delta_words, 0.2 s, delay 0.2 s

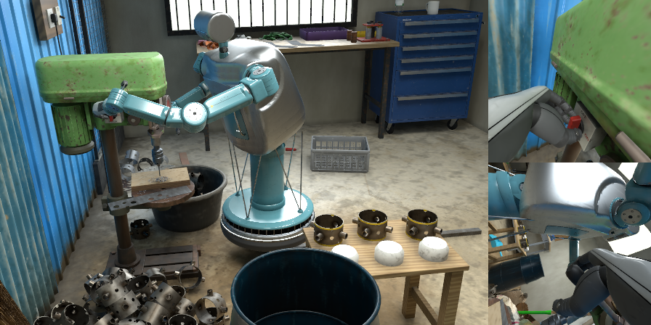R -320 686 2104, -2 50 -86, 60 -69 -41, 50, tips 15 14 124, 21 80 125, 4 80 126. L -556 518 1804, 9 58 81, 100 -1 -10, 21, tips 15 -30 124, 21 -66 125, 4 -65 125. Base. Camera 897, -1 38 92, 100 4 0

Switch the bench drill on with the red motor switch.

R down 2 near 3 tipaway 0 close 14t500508500i500492501m500493500 L down 2 away 2 close 9t500494500i500499500m500508500 B500500500
